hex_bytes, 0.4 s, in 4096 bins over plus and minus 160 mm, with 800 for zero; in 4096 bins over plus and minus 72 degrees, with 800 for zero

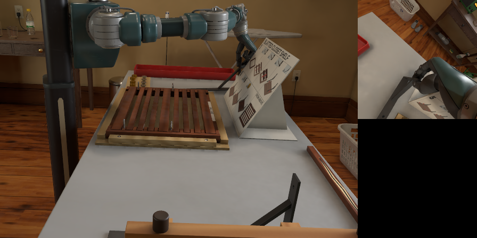R 289 333 1490, -28 96 -3, 96 28 9, 0, tips 15 40 124, 22 55 125, 6 56 125, -10 40 58, -22 41 53. Base. Camera 464, 2 38 93, 100 -5 0

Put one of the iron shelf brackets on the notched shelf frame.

7F253F6DD839811824FFF80080080080080080080080080080180A7F47FA8107E2800800800
